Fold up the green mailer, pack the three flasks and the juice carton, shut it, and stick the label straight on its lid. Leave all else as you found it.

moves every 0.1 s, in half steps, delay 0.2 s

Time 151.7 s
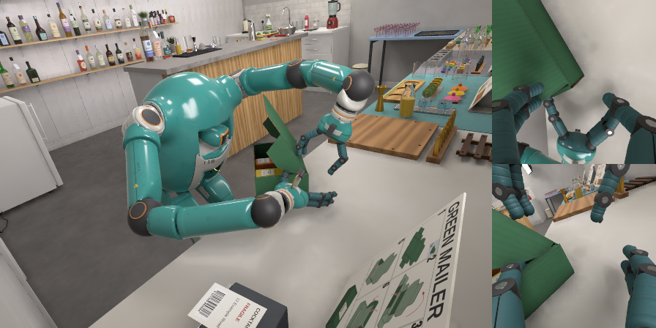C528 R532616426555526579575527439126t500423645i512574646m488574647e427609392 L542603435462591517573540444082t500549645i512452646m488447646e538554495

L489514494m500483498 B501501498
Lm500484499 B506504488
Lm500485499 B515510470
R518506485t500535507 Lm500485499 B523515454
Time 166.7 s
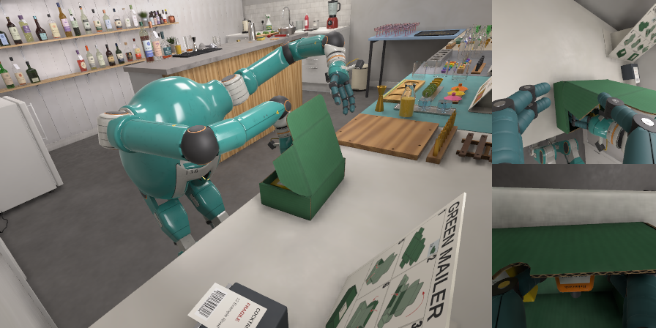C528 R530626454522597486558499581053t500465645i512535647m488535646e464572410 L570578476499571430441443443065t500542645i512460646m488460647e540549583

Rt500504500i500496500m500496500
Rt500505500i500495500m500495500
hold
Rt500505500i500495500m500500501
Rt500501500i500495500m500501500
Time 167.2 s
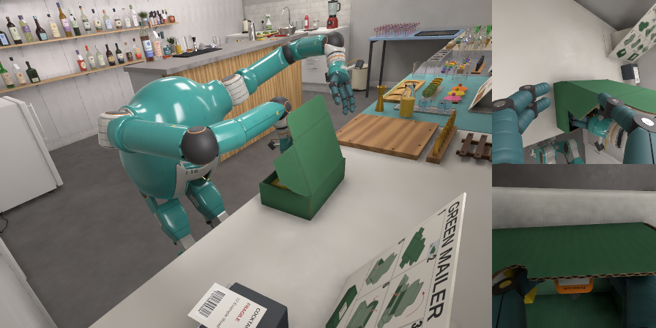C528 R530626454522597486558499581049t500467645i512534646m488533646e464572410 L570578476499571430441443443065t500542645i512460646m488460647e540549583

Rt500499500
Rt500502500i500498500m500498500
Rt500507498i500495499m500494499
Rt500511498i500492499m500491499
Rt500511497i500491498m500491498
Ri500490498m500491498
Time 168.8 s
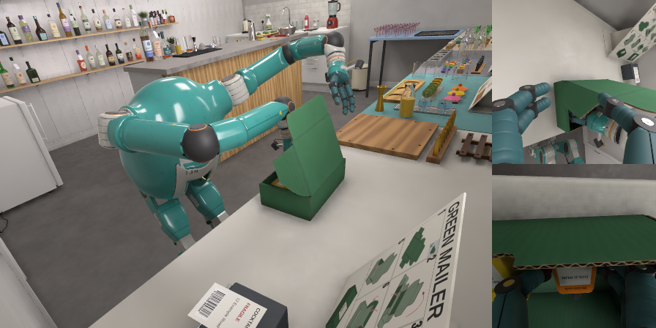C528 R533626452522597486558499581043t500471645i512531646m488531646e465571411 L570578476499571430441443443065t500542645i512460646m488460647e540550583

R511500494
hold
hold
R502502500
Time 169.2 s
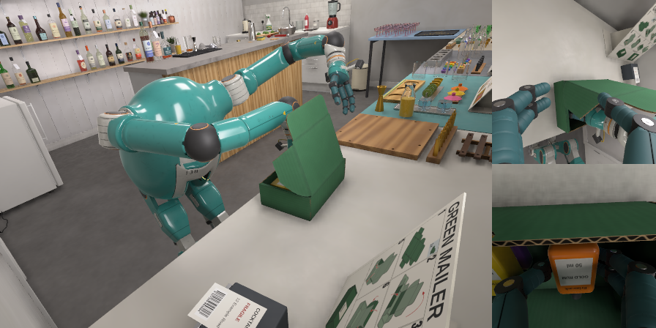C528 R536626451522597486558499581043t500471645i512531646m488531646e466571412 L570578476499571430441443443065t500542645i512460646m488460647e540550583

Rt500508498i500494499m500494499
Rt500503500i500498500m500498500
Rt500499500i500501500m500501500
Rt500498500i500503500m500502500
Rt500497500i500504500m500504500
Rt500496500i500505500m500504500
Rt500487500i500514501m500512500
Ri500517501m500509500
Ri500517500
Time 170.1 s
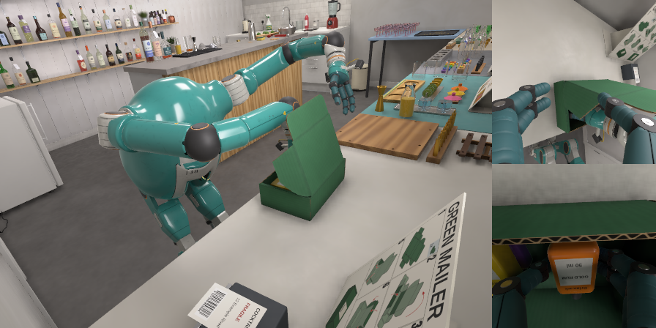C528 R536626451522597486558499581052t500466646i512534646m488535646e466571412 L570578476499571430441443443065t500542645i512460646m488460647e540550583

Ri500514500
R500500500
R500490500m500501500
R500478500i500501500
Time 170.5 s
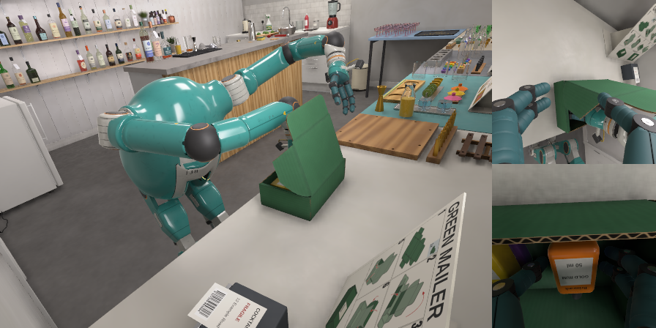C528 R536626451522597486558499581075t500455646i512552646m488543646e466571412 L570578476499571430441443443065t500542645i512460646m488460647e540550583

R500460500i500493500
R498448498i500491500
R486448490i500492500
R471458478500502500500
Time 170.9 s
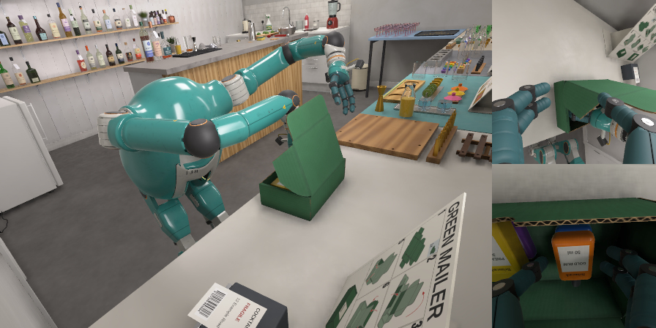C528 R536620451522597486558499581074t500455646i512550646m488544646e466568412 L570578476499571430441443443065t500542645i512460646m488460647e540550583

R452476464
R441494456e457492441
R436504451
R439508454
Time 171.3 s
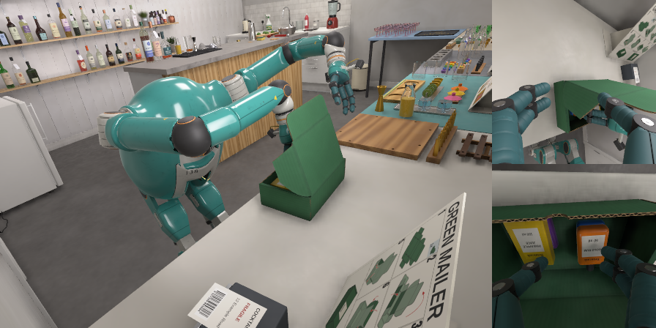C528 R528612445522596485559499581072t500455646i512544646m488544646e462564406 L570578476499571430441443443065t500542645i512460646m488460647e540550583

R461524469
R484540486
R497542496
R502540498
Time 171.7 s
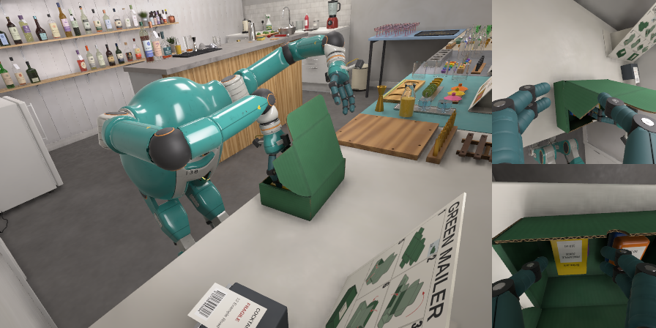C528 R517616437522596485559499581072t500455646i512544646m488544646e452565394 L570577476499571430441443443065t500542645i512460646m488460647e540550583

R502538500
R502534500
R500520500
R500508498
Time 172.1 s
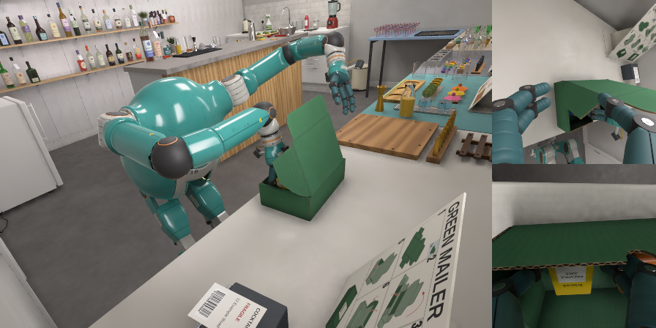C528 R518625437521597485559499581072t500455646i512544646m488544646e452572394 L570578476499571430441443443065t500542645i512460646m488460647e540550583

hold
hold
hold
Rt500504500i500495500m500495500
hold
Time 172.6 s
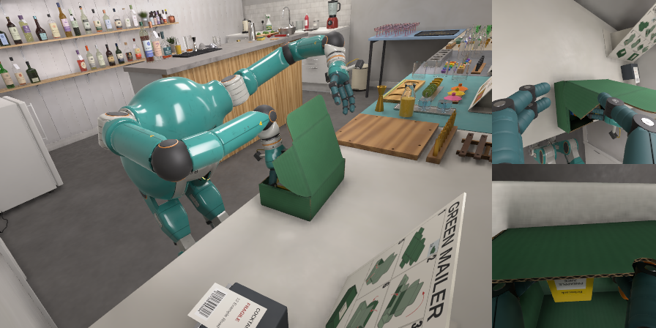C528 R518626436522596485559499581071t500455646i512544646m488544646e451572394 L570578476499571430441443443065t500542645i512460646m488460647e540550583

Rt500504500m500495500
Rt500505500i500495501m500495500
Rt500505500i500495501m500495500
Rt500505500i500495500m500495500
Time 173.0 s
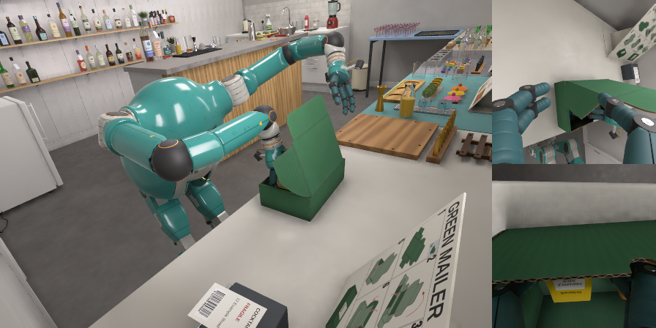C528 R518626437522596486559499581064t500459646i512542646m488539646e451572394 L570578476499571430441443443065t500542645i512460646m488460647e540550583

Rt500505500i500495500m500495500
Rt500501500i500495500m500495500
Rt500499500i500495500m500495500
Ri500495500m500495500
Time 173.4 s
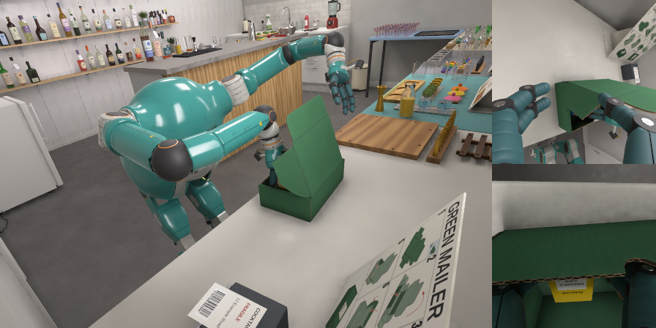C528 R518626437522596486559498581054t500465646i512539646m488533647e451572393 L570578476499571430441443443065t500542645i512460646m488460647e540550583

Ri500495500m500495500
Rm500495500
Ri500495501m500495500
Rm500501500
